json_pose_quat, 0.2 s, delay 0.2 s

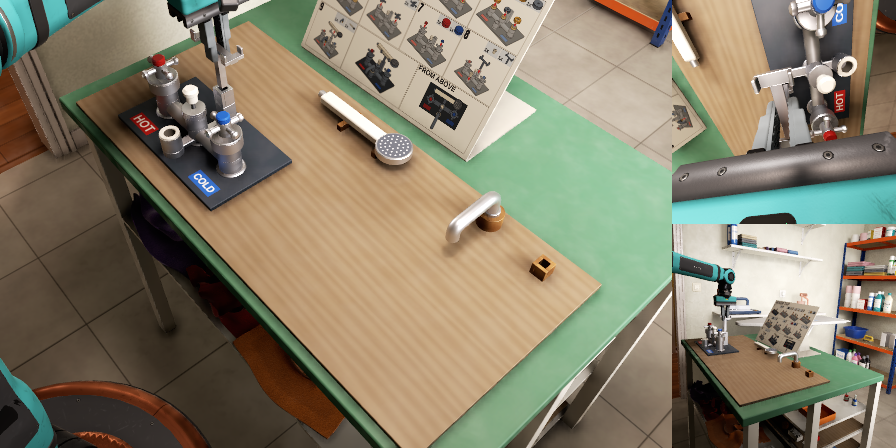R 577 272 168, 0 0 -100, -100 -7 0, 12. Camera 198 -506 790, 39 49 -78, 79 -61 1
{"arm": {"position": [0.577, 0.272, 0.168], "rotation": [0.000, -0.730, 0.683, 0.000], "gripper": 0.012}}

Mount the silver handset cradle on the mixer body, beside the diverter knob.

{"arm": {"position": [0.577, 0.271, 0.157], "gripper": 0.000}}
